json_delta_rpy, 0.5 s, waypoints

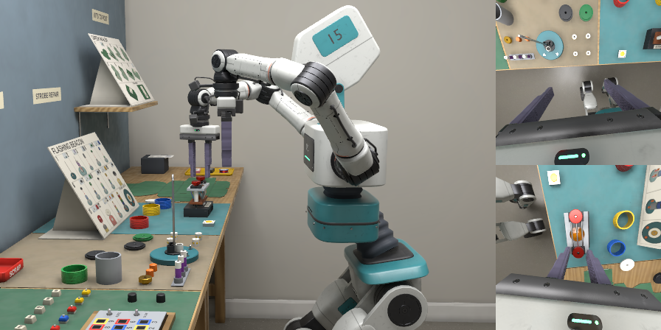R 481 -233 128, 0 0 -100, 94 -34 0, 41. L 397 193 242, 0 0 -100, 0 -100 0, 128. Base. Camera 414 1798 476, -5 -99 -15, -100 5 0

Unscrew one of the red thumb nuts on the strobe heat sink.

{"right": {"position": {"x": -0.5, "y": -0.5, "z": -8.3}, "rotation": {"roll": 0.0, "pitch": -0.1, "yaw": 0.0}, "grip": 0.01}, "left": {"position": {"x": -0.5, "y": -0.4, "z": 0.0}}, "base": {"forward": -0.3, "left": 0.0, "turn_left": 0.0}}
